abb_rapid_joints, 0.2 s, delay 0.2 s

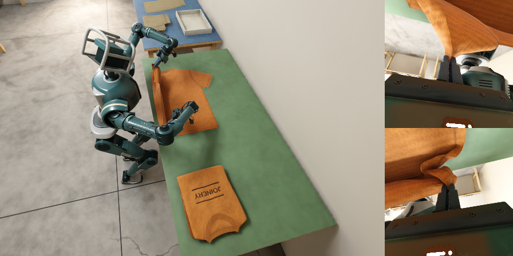R joints 104 41 -112 100 -43 108 -128, 309 -204 872, -77 -7 -64, 9 -100 0, 4. L joints 128 60 -115 111 142 -115 59, 280 274 977, -62 -4 -78, 7 -100 -1, 4. Torso joints 251. Base. Camera 289 -1036 1943, 13 59 -80, 98 -17 3
T_ROB_R: MoveAbsJ [103.8,41.4,-112.3,100.4,-43.0,108.2,-127.8], vmax, fine, tool0;
T_ROB_R: g_MoveTo 3.7;
T_ROB_L: MoveAbsJ [128.3,59.7,-115.4,110.6,141.8,-114.7,58.7], vmax, fine, tool0;
T_ROB_L: g_MoveTo 3.5;
Set_torso [250.8];
Set_base [0.0,0.0,0.0];

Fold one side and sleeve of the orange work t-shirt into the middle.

T_ROB_R: MoveAbsJ [106.6,43.8,-111.3,105.2,-42.9,106.9,-125.3], vmax, fine, tool0;
T_ROB_R: g_MoveTo 2.1;
T_ROB_L: MoveAbsJ [141.0,64.5,-115.0,119.6,147.7,-115.3,65.7], vmax, fine, tool0;
T_ROB_L: g_MoveTo 2.0;
Set_torso [249.9];
Set_base [0.2,0.0,0.0];
